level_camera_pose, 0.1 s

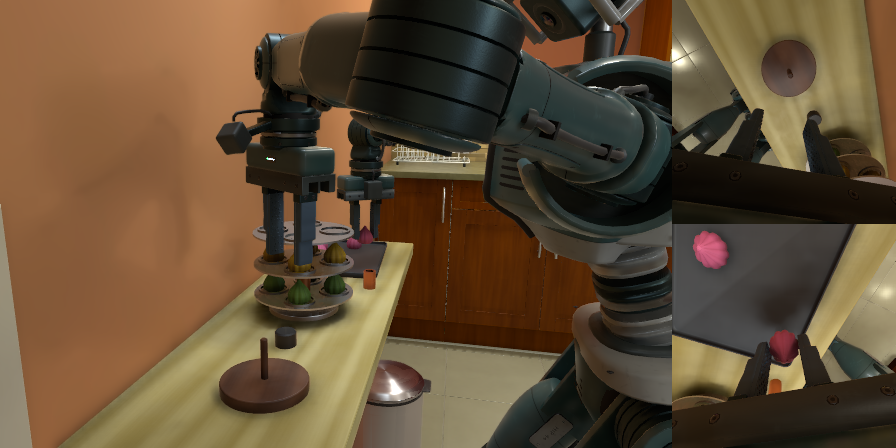R 62 249 1065, 0 100 -1, 92 0 39, 31. L -55 158 591, -1 100 1, -66 -2 75, 46. Base. Camera 1188, 0 21 98, 100 -1 0
R516562516500600499592500539031 L486540398499600501434498575046 B500500500

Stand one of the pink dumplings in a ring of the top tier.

R514551511500600500592500539030
